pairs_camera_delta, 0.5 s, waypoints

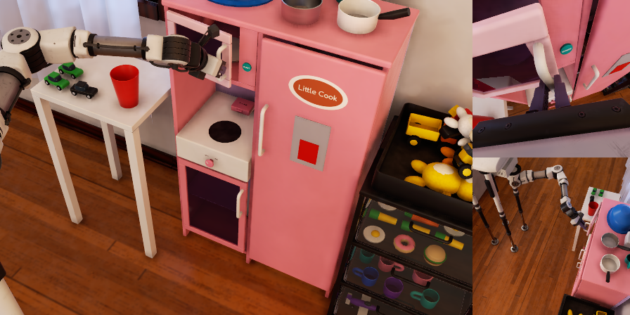R -48 -248 1470, 43 4 90, 81 43 -40, 12. Camera 1833, 2 -71 -70

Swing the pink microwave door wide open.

position x=-90 y=+38 z=-42 rotation rx=-2.5 ry=+7.6 rz=+10.8 grip=-11
